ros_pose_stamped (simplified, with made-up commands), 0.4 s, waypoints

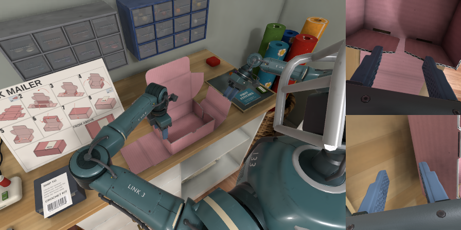R 469 -236 87, 0 60 -80, -1 80 60, 44. L 473 128 91, 2 0 -100, -100 -1 -2, 57. Base. Camera 29 325 706, 59 -34 -73, -54 -84 -4
right_pose: {position: {x: 0.4688, y: -0.2359, z: 0.0866}, orientation: {x: -0.005, y: 0.948, z: 0.318, w: 0.002}}
right_gripper: {position: 0.0438}
left_pose: {position: {x: 0.4732, y: 0.1283, z: 0.0910}, orientation: {x: -0.710, y: 0.704, z: -0.005, w: 0.006}}
left_gripper: {position: 0.0574}
base: {forward: 0.0000, left: 0.0000, turn_left: 0.000}

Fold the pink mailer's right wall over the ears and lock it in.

right_pose: {position: {x: 0.4709, y: -0.1906, z: 0.0677}, orientation: {x: -0.005, y: 0.939, z: 0.344, w: 0.003}}
left_pose: {position: {x: 0.4708, y: 0.1303, z: 0.0712}, orientation: {x: -0.710, y: 0.704, z: 0.002, w: 0.005}}
left_gripper: {position: 0.0595}
base: {forward: 0.0000, left: -0.0001, turn_left: 0.000}
